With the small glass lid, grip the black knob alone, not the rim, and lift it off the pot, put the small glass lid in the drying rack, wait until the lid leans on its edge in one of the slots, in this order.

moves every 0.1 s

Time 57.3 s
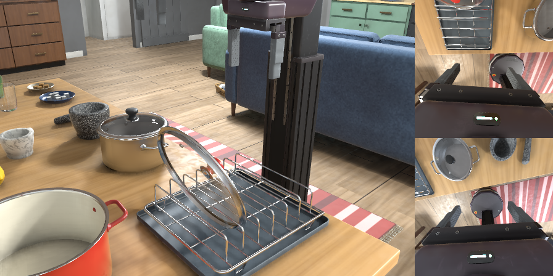C523 R461531515500600500444500583110e466433589 L520546441500600500444500583110e589457458

R500501502 L500500502
B500496494
B501485479
B502472462
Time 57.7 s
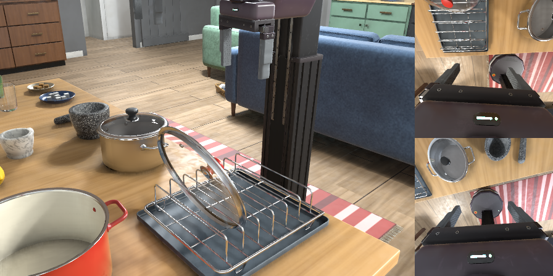C523 R459531519500600501447499584110e464433594 L515546443499600501446499584110e584457459

B503462449
R496501507 B503459444
L500500503 B502462448
B502472462
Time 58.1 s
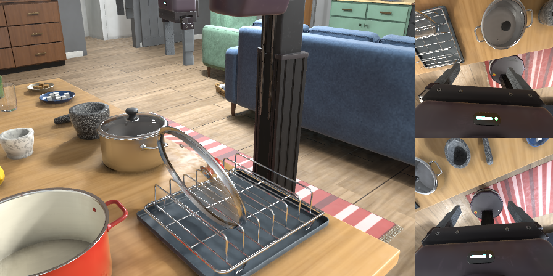C523 R437532554501600500462501593110e458433622 L479545469501600499462501593110e555457469

B501486481
hold
hold
hold
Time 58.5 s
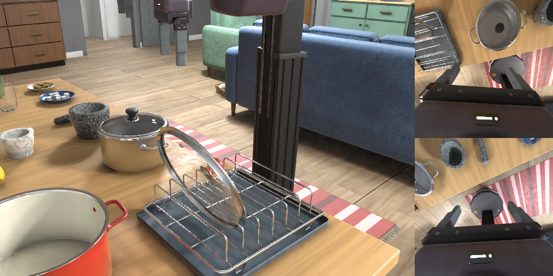C523 R438531555500600501464499593110e457433626 L479546469500600501463499593110e550457472

hold
hold
hold
hold
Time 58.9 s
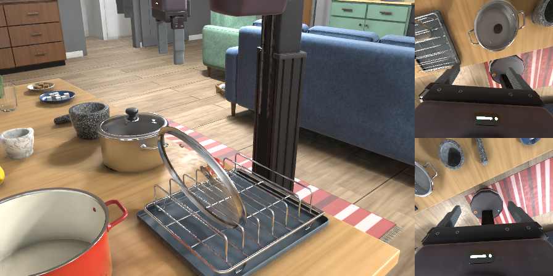C523 R437532557500600500464500593110e457433627 L477546471500600500464500593110e549457472

hold
hold
L496504502500499500460
L490508504500499500460
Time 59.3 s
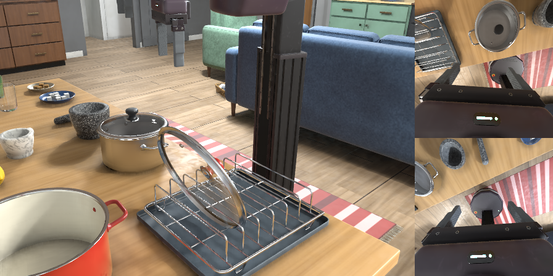C523 R437531556500600500464500593110e457433627 L476547470500600500463500593110e548457472

L482515505500498500460
L476522504499496500460
L470527504499495500468
L467529504500495501500
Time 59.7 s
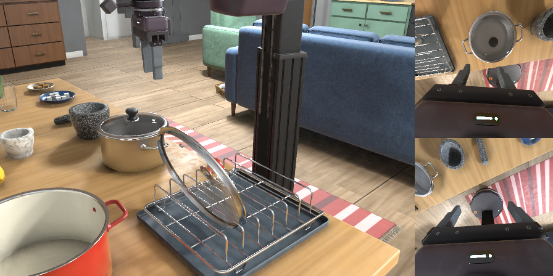C523 R437532556500600500464500593110e457433627 L465557472501600500458500591060e535456473

L468527505500496501500
L473523505500496501500
L481517504500497501500
L488511502
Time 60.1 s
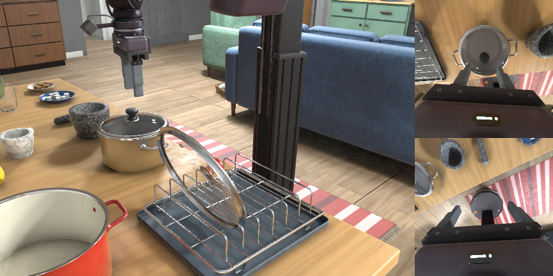C523 R437532556500600500464500593110e457433627 L455566473501600500453500588060e520460474

hold
L499501501
hold
hold
L501500501500499500500
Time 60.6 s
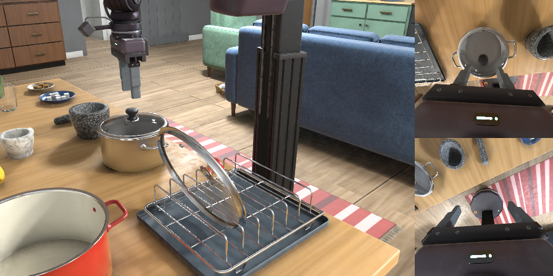C523 R437531556500600500464500593110e457433627 L453567473500600500453500588060e519460475

hold
L500503501500500500490
L500508500
L500514500
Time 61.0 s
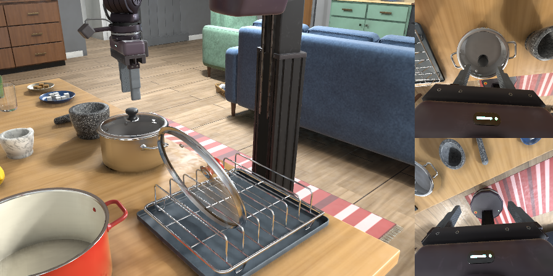C523 R437532556500600500464500593110e457433627 L453568473500600500453500588056e518461475

L500520499
L499521499499499500500
L499519500
L500516501
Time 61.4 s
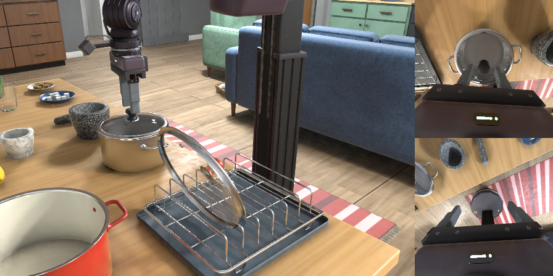C523 R437532556500600500464500593110e457433627 L452577472500600500452500588050e514465474

L501513501
L501509501
hold
hold
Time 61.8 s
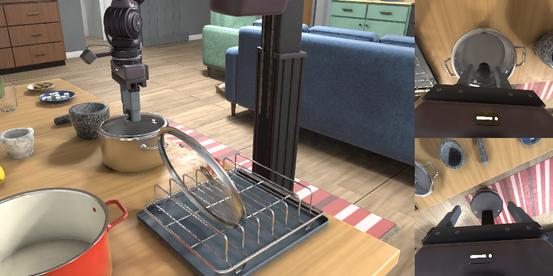C523 R437532556500600500464500593110e457433627 L452581472500600500452500588050e513467474

L501500501500500500460
L501500501500500500460
L501500501500500500460
hold
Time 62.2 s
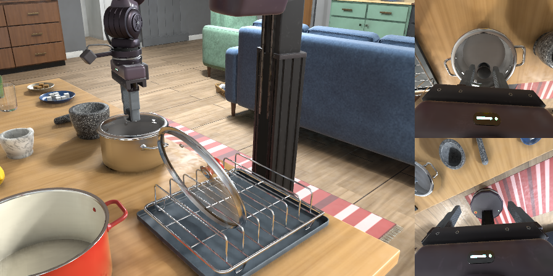C523 R437532556500600500464500593110e457433627 L452581472500600500452500588034e513467474

L501500501500500500460
hold
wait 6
L500500502
L501500503
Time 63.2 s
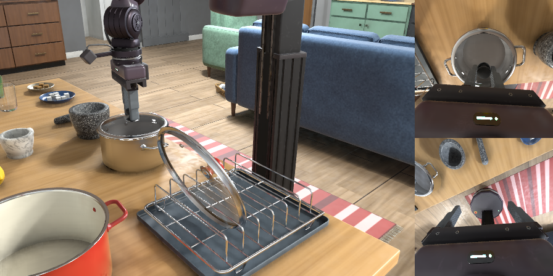C523 R437532556500600500464500593110e457433627 L452581472500600500452500588029e513467474

hold
hold
L501493502
L501484502
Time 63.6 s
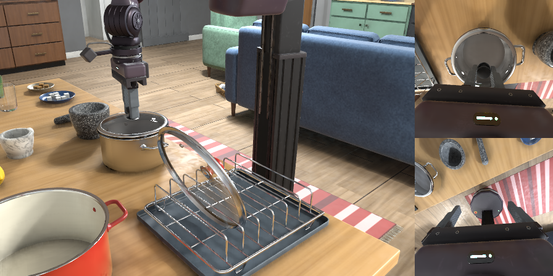C523 R437532556500600500464500593110e457433627 L452580472500600500452500588029e514466474

L503472500499500501500
L506465495498500503500
L514468486495499508500
L523477477492498512500
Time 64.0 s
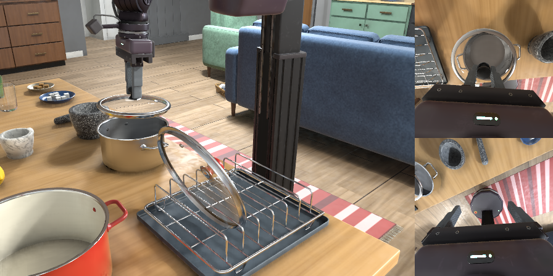C523 R437532556500600500464500593110e457433627 L455567469494600496451501587029e525461472

L529487472491497513500
L528494473491497513500
L519498482493498510500
L510499491496499506500
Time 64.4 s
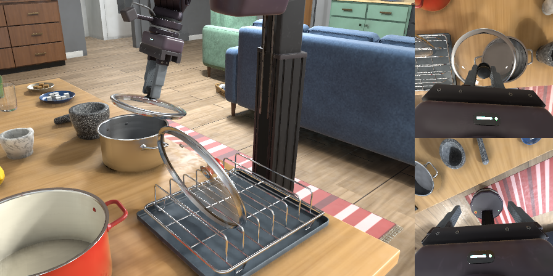C523 R437531556500600500464500593110e457433627 L467563457475595483448501585029e551469468

L506499494497500503500
L507499494497500503500
L508499494497499504500
L510497491497498504500e525538500
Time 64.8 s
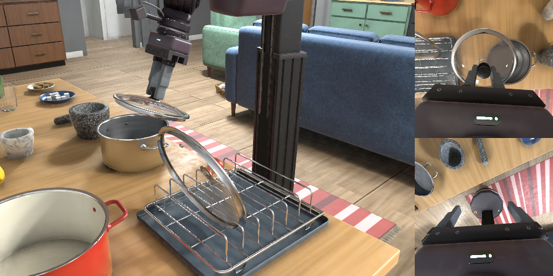C523 R437532556500600500464500593110e457433627 L469563454470593479447503585029e560477467

L510497490497498504500e524564502
L508500495498499504500e516580508
L508501497497500505500
L513500491495500506500
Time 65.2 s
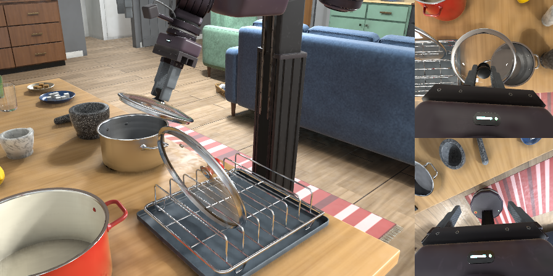C523 R437532556500600500464500593110e457433627 L473563451464590475447502584029e569509471

L517498486494499507500e523538524
L520497483494498509500e527530528
L524496478492498512500e532531537
L528496473491497514500e533535547
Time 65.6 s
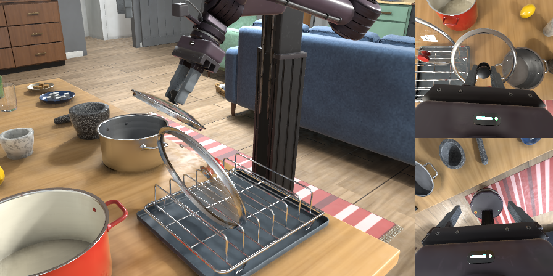C523 R437532556500600500464500593110e457433627 L482561442451580465444502583029e582526485

L531496471490497515500e528533552
L531496471490497514500e521527550
L532498470490497514500e514521546
L534499469490497514500e510515539
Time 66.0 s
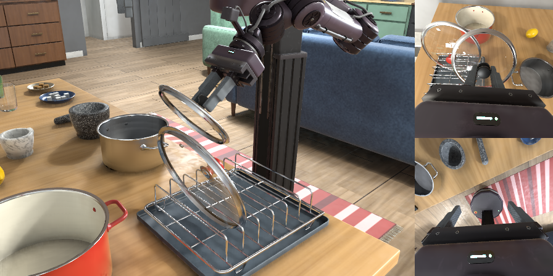C523 R437531556500600500464500593110e457433627 L496560428437562452440501580029e592538508

L535502470491498513500
L534503471492498511500
L532505472493498509500
L528505476494498508500
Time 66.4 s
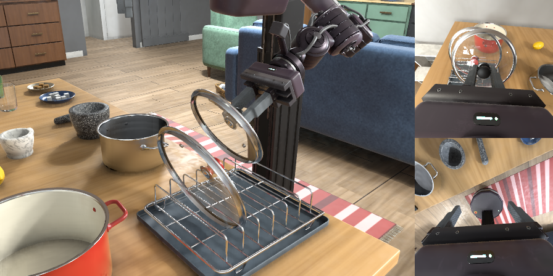C523 R437531556500600500464500593110e457433627 L510562415430545445438500578029e594542519

L521504483496499506500
L513502491498499503500
L506500497
L502500501499500501500
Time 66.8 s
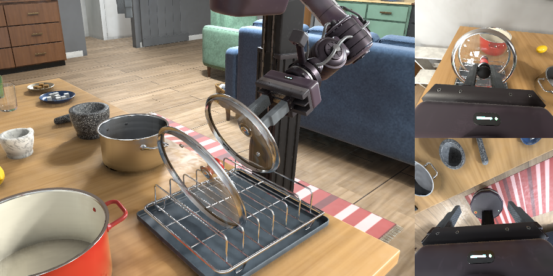C523 R437532556500600500464500593110e457433627 L515563411429541443437500578029e593543520

hold
hold
L501501502498500502500
L503504504496500504500
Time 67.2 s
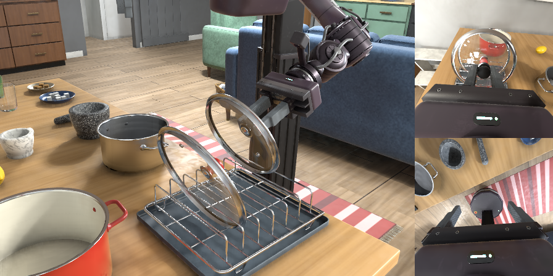C523 R437532556500600500464500593110e457433627 L515563411428539442437500578029e593544521

L505509507495499507500
L507512508493499509500
L507516508493500509500
L507520508494500507500
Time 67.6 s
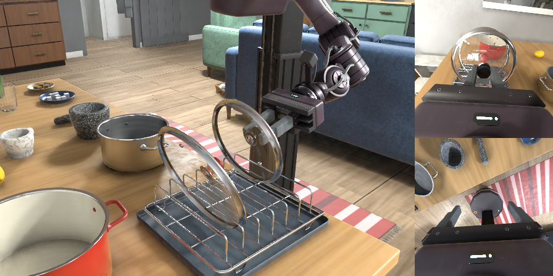C523 R437532556500600500464500593110e457433627 L518570414425523439437500578029e590548529

L506523506496500505500
L505523505498500503500
L504520504498500502500
L504517504
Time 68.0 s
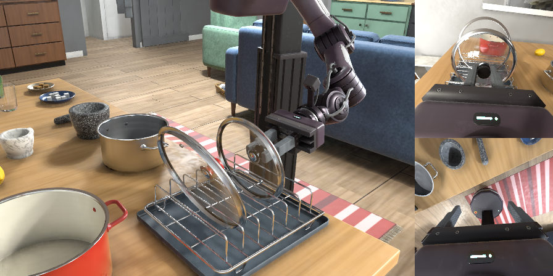C523 R437532556500600500464500593110e457433627 L520578415424518438437500578029e588550532

L503512503
L502508503
L501504502
L500501501500500501500
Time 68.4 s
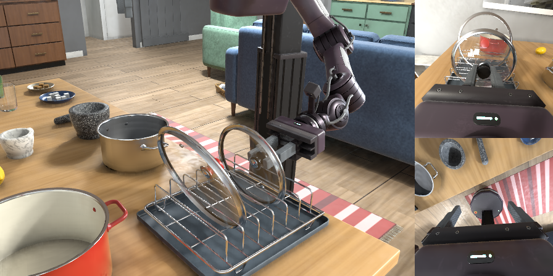C523 R437531556500600500464500593110e457433627 L521582416424518438437500577029e587551532

hold
L500501502
L500501502500501500527
hold
hold
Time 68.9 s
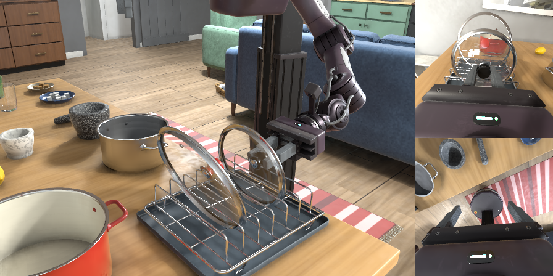C523 R437532556500600500464500593110e457433627 L521582416423517438437500578029e587551532

hold
hold
hold
hold
